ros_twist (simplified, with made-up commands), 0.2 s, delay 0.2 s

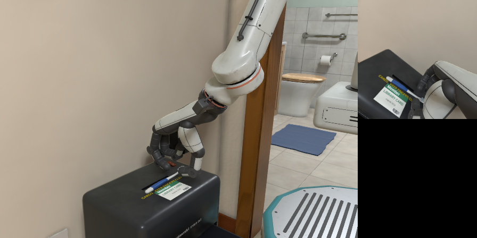R 431 402 489, 0 0 -100, 100 -1 0, 12, tips 24 42 154, 25 88 156, 9 62 104, -14 58 93, -30 56 84. Camera 41 955 825, 54 -79 -28, -82 -57 2

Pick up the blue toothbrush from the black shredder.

twist: {linear: {x: -0.003, y: -0.001, z: -0.013}, angular: {x: 0.00, y: 0.00, z: 0.00}}
gripper: {position: 0.013}
thumb: {thumb_x: 0.000, thumb_y: 0.000, thumb_z: 0.000}
index: {index_x: 0.000, index_y: 0.000, index_z: 0.000}
middle: {middle_x: 0.000, middle_y: 0.000, middle_z: 0.000}
ring: {ring_x: 0.000, ring_y: 0.000, ring_z: 0.000}
little: {little_x: 0.000, little_y: 0.000, little_z: 0.000}
